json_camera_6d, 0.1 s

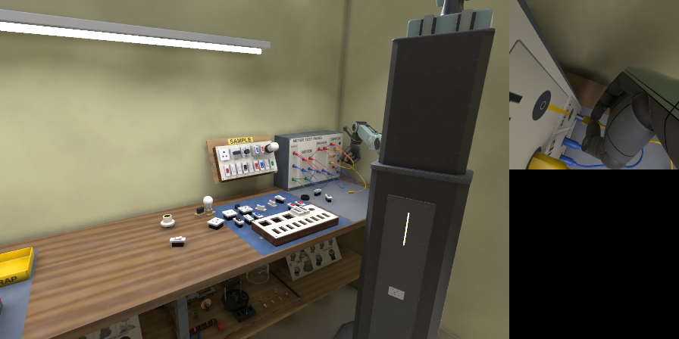R 563 -39 1773, -59 75 29, 73 36 58, 0, tips 23 42 128, 24 66 132, 8 54 78, -13 51 69. Base. Camera 551, 0 -96 -26
{"arm": {"position": [0.563, -0.039, 1.773], "rotation": [-0.329, -0.552, 0.767, 0.734, 0.362, 0.575], "gripper": 0.000, "thumb": [0.023, 0.042, 0.128], "index": [0.024, 0.066, 0.132], "middle": [0.008, 0.054, 0.078], "ring": [-0.013, 0.051, 0.069]}, "base": [0.000, 0.000, 0.000]}

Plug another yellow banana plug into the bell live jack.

{"arm": {"position": [0.560, -0.040, 1.778], "rotation": [-0.328, -0.553, 0.766, 0.734, 0.361, 0.575], "gripper": 0.000, "thumb": [0.023, 0.046, 0.126], "index": [0.025, 0.063, 0.130], "middle": [0.008, 0.054, 0.078], "ring": [-0.013, 0.051, 0.069]}, "base": [0.000, 0.000, -0.001]}
